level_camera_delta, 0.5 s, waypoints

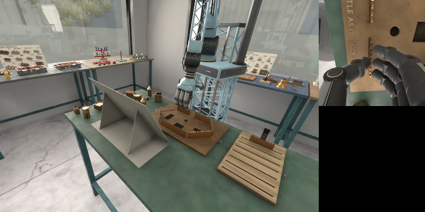R 171 412 803, -6 100 -8, -68 -10 -72, 3, tips 0 -14 176, 30 11 179, 0 12 178, -30 12 179. Base. Camera 483, 1 47 88, 100 -3 0

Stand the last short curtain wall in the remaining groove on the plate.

R645476373510499509511t500494500i500506499m500506500r500505499 B500500500
